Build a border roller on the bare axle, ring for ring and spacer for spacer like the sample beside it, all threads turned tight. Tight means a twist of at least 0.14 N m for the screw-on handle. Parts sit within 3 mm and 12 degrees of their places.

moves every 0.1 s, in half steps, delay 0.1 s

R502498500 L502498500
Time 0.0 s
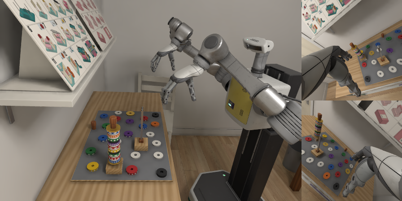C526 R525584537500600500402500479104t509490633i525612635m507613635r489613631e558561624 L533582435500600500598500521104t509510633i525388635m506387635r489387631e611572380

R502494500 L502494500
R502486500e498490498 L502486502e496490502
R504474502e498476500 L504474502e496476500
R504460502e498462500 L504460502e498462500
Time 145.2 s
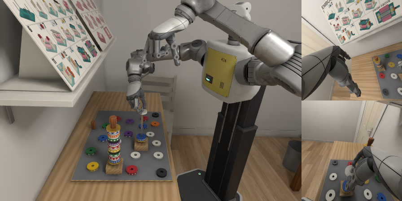C526 R497618468538591485466499406025t515521622i517576624m507548570r489546562e488584588 L510541412500600500592500539074t509510633i516388634m507453580r489457571e597530373

R502574501
R503590503e515548500
R503594503
R501592503t500505500i501495499
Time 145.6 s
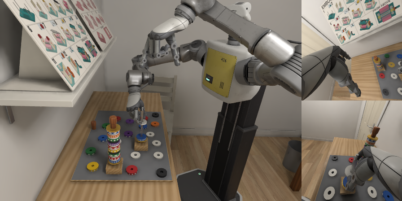C526 R497636468538591485466499406025t515521622i517576624m507548570r489546562e491593589 L510541412500600500592500539074t509510633i516388634m507453580r489457571e597530373

R504578502t500506499i501494498m500500499
R504562502t500507499i501493498r500500499
R502544501t500506499i500494498m500500498r500501499
R502528501t500504499i500496499m500500499
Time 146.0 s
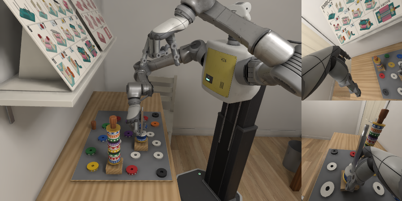C526 R498650468538591485466499406025t515521622i517576624m507548569r489546561e494602588 L510541413500600500592500539074t509510633i516388634m507453580r489457571e597530373

R501512503m500500501r500500501
hold
Rt500504499
hold
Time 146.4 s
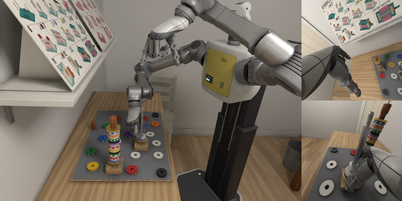C526 R497652468538591485466499406025t515521622i517576624m507548570r489546562e495603588 L510541412500600500592500539074t509510633i516388634m507453580r489457571e597530373

hold
hold
hold
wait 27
Rt500503500i500497499 L500510504t501496501i500506501
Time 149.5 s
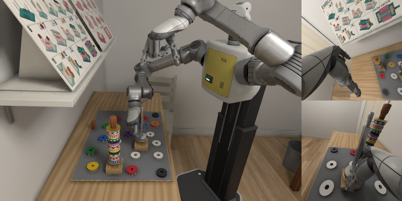C526 R497652468538591485466499406025t515521622i517576624m507548570r489546562e495603588 L510541412500600500592500539074t509510633i516388634m507453580r489457571e597530373

Rt500501500i500499500 L496526505500498500500t501492501i500510501
R502494501t500499500i500501500 L493548508504492502500t502490501i500512501
R499492502 L488564508509482504500t502490500i500511500
R490490504t500498500i500502500 L485584509513474505500t502491499i500510497
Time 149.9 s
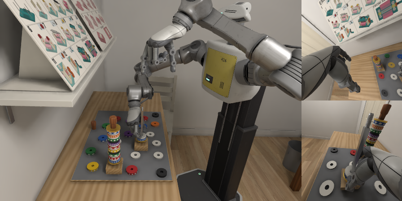C526 R497651468538591485466498406025t515521622i517577624m507548570r489546562e494602588 L508550414499600503589499545056t510499634i516401636m507453580r489457571e597535372

R475492509502498501500t499496502i499506500m500499504r500499504 L483598510515470506500t502491497i500506498
R455496514502496501500t498493505i499509503m500499506r500499505 L482606512516468509500i500504496
R439504516502494501500t498492507i499510506m500500506r500499506 L482608512515466510500t501496497i500502498
R425512519503490503500t499494504m500500506r500499505 L484608513513468510500t500496500i500504500m500500499
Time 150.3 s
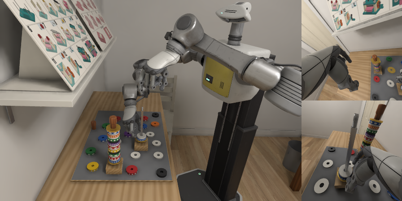C526 R489651470538592487468499405037t513514627i516586627m507547575r489545567e492598588 L504571416491599513577498564043t512490631i516409632m507453580r489457571e595547370

R418520521507486505500t499498500r500499504 L484606513511470509500t501491499i501509499m500500497r500499498e484568498
R420528521507484505500t500500499m500499503 L483608515511472509500t500499499i500500499m501500500r500499500e480570502
R426532517507484505500t500501500e495492474 L482608512511472511500t500502498m500500501e480574507
R440532514505488504500e494502461 L482608512509476510500r500500501e480578511
